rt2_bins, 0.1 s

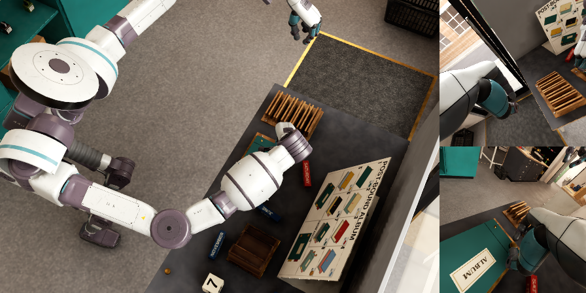R 829 144 911, -1 0 -100, -17 99 0, 8, tips 24 38 134, 26 79 136, 9 54 93. L 819 476 1124, -1 -1 -100, -97 26 0, 2, tips 21 -41 153, 24 -74 155, 9 -54 92. Base. Camera 845 -683 2372, -14 47 -87, 97 25 -1

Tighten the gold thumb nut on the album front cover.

0 128 128 128 128 128 128 236 128 128 128 128 128 128 128 128 128 128 128 128 128 128 128 250 128 128 128 128 128 128 128 128 128 128 128 128
